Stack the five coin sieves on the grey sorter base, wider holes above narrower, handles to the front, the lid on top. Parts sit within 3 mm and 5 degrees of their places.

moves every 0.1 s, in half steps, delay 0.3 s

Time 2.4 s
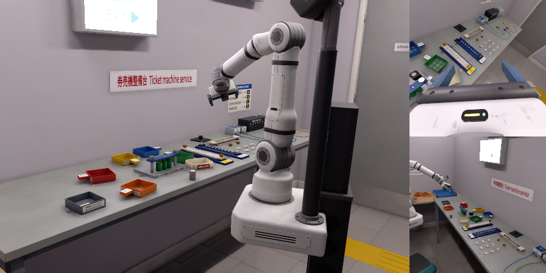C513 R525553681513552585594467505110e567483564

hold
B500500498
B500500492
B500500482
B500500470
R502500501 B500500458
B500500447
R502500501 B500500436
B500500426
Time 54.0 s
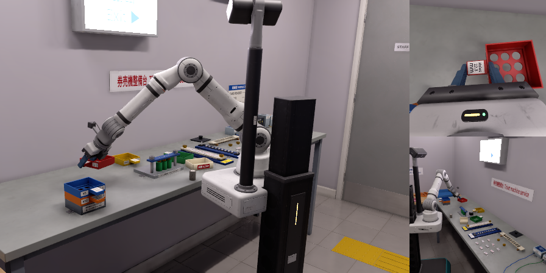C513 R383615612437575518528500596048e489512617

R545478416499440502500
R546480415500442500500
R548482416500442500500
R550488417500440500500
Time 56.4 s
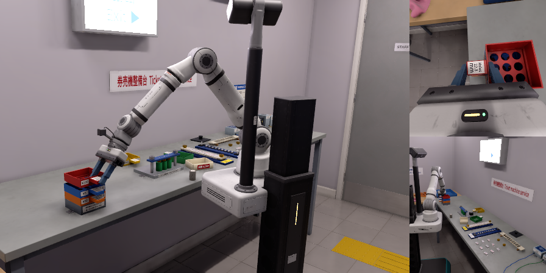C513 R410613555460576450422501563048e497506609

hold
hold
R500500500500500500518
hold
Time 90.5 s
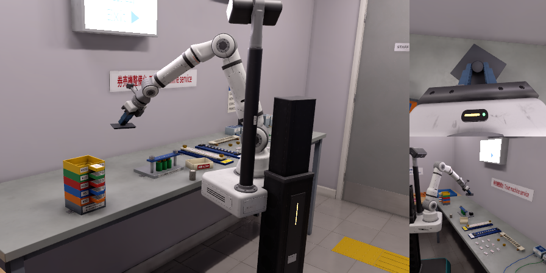C513 R406582662439575527541500591026e520491636

R477500373499480502500
R480502373500480500500
R481504371500480500500
R483506372497480500500
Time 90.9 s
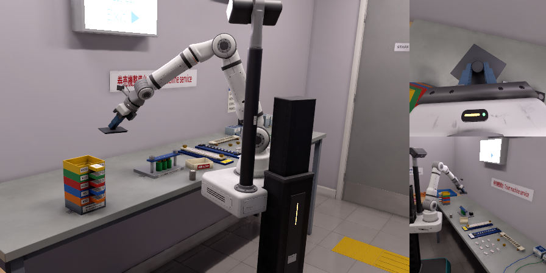C513 R402581638436574520529500596026e518491629

R485508374497482500500
R487512373500482500500
R489512374500482500500
R491516381499482502500
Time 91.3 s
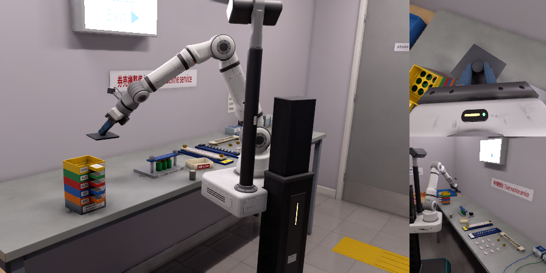C513 R399582612434575510516500599026e515493622

R493516395499484502500
R496514419500488500500
R499512444500492500500
R500506473
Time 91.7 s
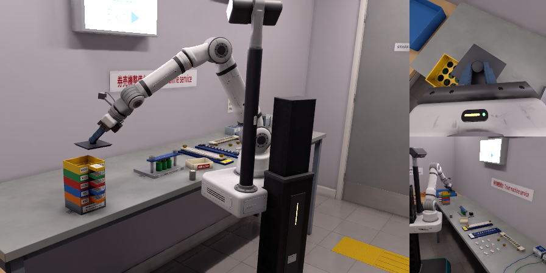C513 R397585586433574502503500600026e510497613

R502502491
hold
hold
R497498490
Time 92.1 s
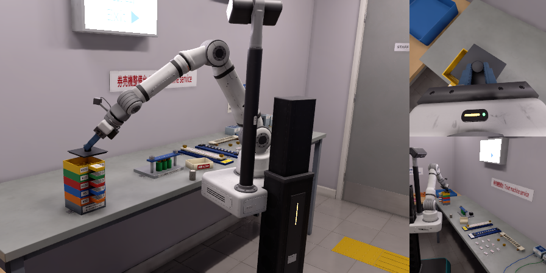C513 R397587576433574499498500600026e509498610

R497500480
R497506468
R496510465
R496512469
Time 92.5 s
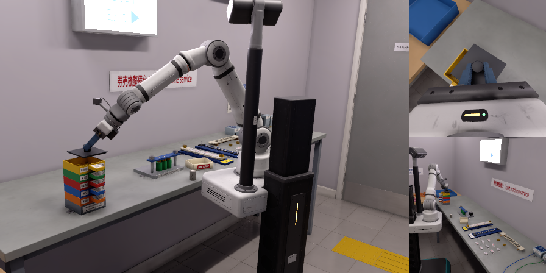C513 R396588573433574499498500600026e509499609

R497514480
R500512490
R501514496
R501514498
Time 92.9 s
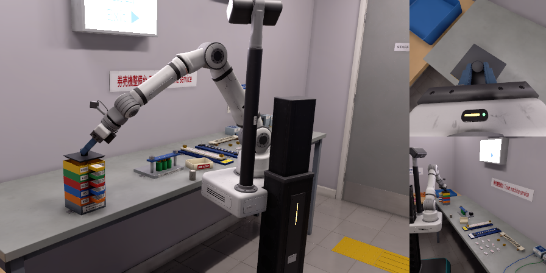C513 R396590568433574499498500600026e506501605

R500512500
hold
hold
hold
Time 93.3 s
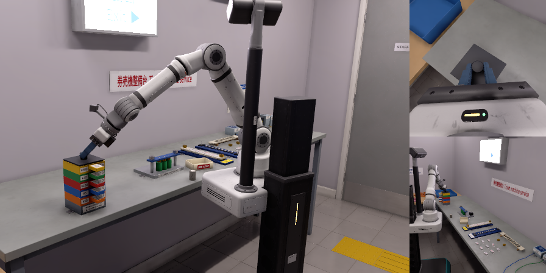C513 R396593567433574499498500600026e505502605

R500500500500500500528
hold
hold
hold
hold
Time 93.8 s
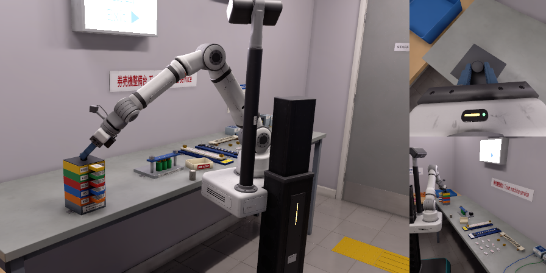C513 R396593567433574499498500600039e505502605

hold
R504494501
R513488500
R526476499
R540464500
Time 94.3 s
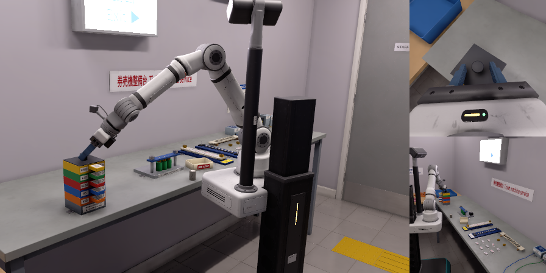C513 R396593567433574499498500600054e506502605

R553452500
R564444501
R564444501
R557448500
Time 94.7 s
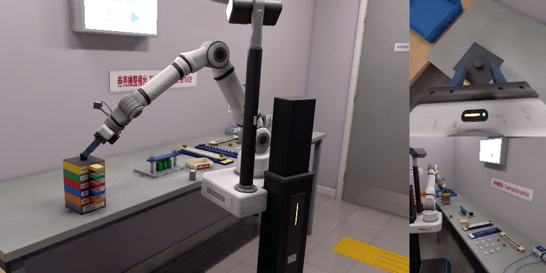C513 R402587567433574499498500600054e513497607

R546460499
R533472500
R518482499
hold
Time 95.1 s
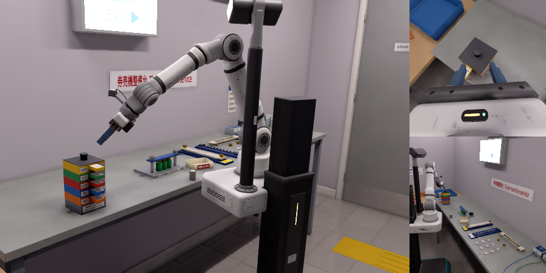C513 R416575568433574499498500600054e525491612

hold
hold
hold
hold
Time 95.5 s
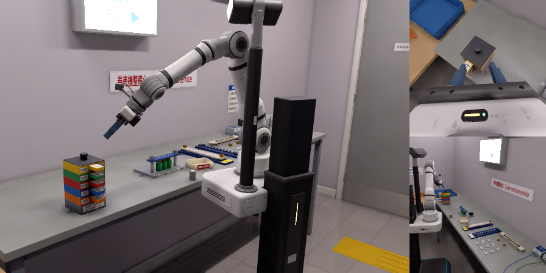C513 R418573568433574499498500600054e528490613

hold
hold
hold
hold
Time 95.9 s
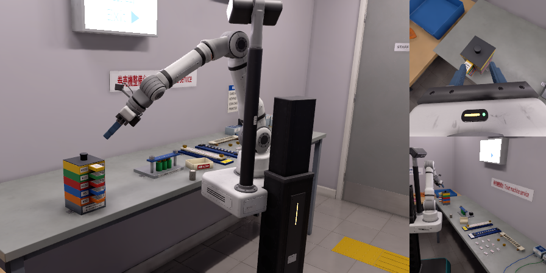C513 R418573568433574499498500600054e528490613

hold
hold
hold
hold
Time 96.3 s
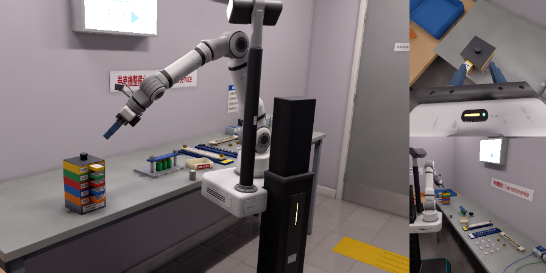C513 R418573568433574499498500600054e528490613

done
